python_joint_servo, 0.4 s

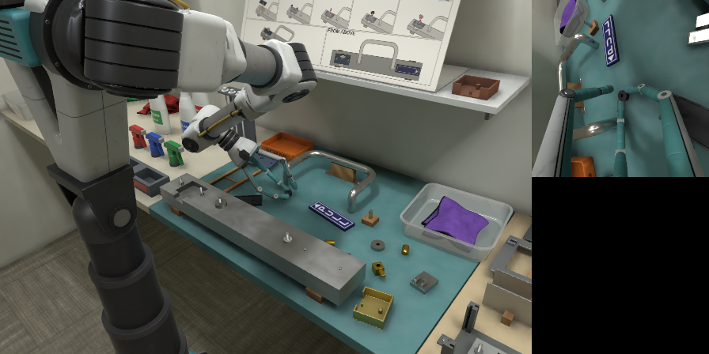R joints 71 -6 -126 84 59 -101 -14, 508 -12 19, 34 -64 -70, -33 61 -72, 24, tips 0 -22 200, 14 8 201, -14 9 201. Torso joints 452. Base. Camera -242 -655 672, 61 59 -52, 66 -75 -8
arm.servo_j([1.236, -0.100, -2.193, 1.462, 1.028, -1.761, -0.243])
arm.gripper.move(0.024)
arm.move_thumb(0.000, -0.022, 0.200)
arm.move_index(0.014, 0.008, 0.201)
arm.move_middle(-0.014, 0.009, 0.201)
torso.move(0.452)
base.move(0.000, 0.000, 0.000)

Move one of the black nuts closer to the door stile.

arm.gripper.move(0.034)
arm.move_thumb(0.000, -0.027, 0.200)
arm.move_index(0.018, 0.010, 0.201)
arm.move_middle(-0.019, 0.012, 0.202)
